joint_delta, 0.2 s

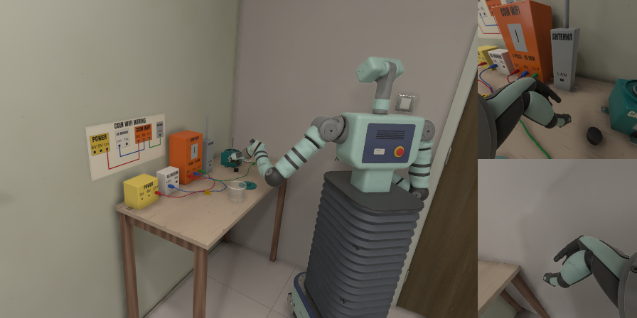R joints -9 12 -40 139 -11 -72 121, 362 -61 141, 56 66 -50, 77 -64 0, 17, tips 13 19 104, 13 60 105, 5 37 63. L joints 0 40 10 105 23 -86 139, 449 552 87, 67 4 -74, 9 -100 2, 17, tips 12 -19 105, 13 -60 105, 5 -36 62. Torso joints 278. Base. Camera -1026 854 641, 92 -21 -33, -20 -98 7

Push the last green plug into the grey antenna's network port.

R500501500499499501501499t500500500i500500500m500500500 L511519458494509578448501i499500500m500500500 B500500500
